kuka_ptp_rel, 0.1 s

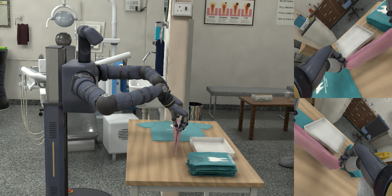R joints 77 65 -74 108 64 -66 39, 571 -296 162, 0 0 -100, 99 11 0, 0, tips 15 39 124, 22 51 126, 4 51 125, -12 47 122, -28 49 109. L joints 91 7 -91 89 55 -81 80, 567 -82 160, -1 -1 -100, -100 9 1, 0, tips 14 -43 124, 22 -51 126, 2 -50 124, -12 -47 122, -28 -49 109. Torso joints 554. Base. Camera 378 -2135 705, 1 98 -21, 100 -1 3

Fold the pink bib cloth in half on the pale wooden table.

R: PTP_REL {A1 0.28, A2 -0.43, A3 0.17, A4 -0.66, A5 0.27, A6 -0.27, A7 -0.40}
L: PTP_REL {A1 0.14, A2 -0.17, A3 0.21, A4 -0.70, A5 0.22, A6 0.10, A7 -0.58}
